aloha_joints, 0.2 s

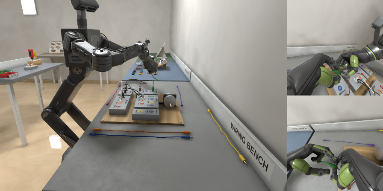R joints 70 45 -72 107 77 -58 83, 480 -42 166, -27 69 -66, 92 0 -38, 1, tips 18 35 106, 19 55 108, 7 45 63, -10 43 56, -22 42 51. L joints 59 40 -67 110 62 -34 69, 484 -27 186, -14 -80 -59, -97 24 -9, 22, tips 15 -28 124, 24 -65 125, 6 -65 125, -10 -40 66, -22 -39 59. Torso joints 418. Base. Camera 521 -1252 407, -6 94 -33, 100 7 0
[1.027, 0.705, -1.162, 1.920, 1.075, -0.597, 1.209, 0.23, 0.015, -0.028, 0.124, 0.024, -0.065, 0.125, 0.006, -0.065, 0.125, -0.010, -0.040, 0.066, -0.022, -0.039, 0.059, 1.228, 0.779, -1.249, 1.876, 1.345, -1.007, 1.445, 0.01, 0.018, 0.035, 0.106, 0.019, 0.055, 0.108, 0.007, 0.045, 0.063, -0.010, 0.043, 0.056, -0.022, 0.042, 0.051, 0.418, 0.000, 0.000, 0.000]

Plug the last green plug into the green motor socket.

[1.027, 0.705, -1.162, 1.919, 1.074, -0.597, 1.209, 0.14, 0.015, -0.032, 0.124, 0.024, -0.060, 0.125, 0.006, -0.061, 0.125, -0.010, -0.040, 0.067, -0.022, -0.039, 0.059, 1.228, 0.780, -1.248, 1.876, 1.346, -1.006, 1.445, 0.00, 0.018, 0.043, 0.101, 0.021, 0.047, 0.103, 0.007, 0.044, 0.063, -0.010, 0.043, 0.056, -0.021, 0.042, 0.051, 0.418, 0.000, 0.000, 0.000]
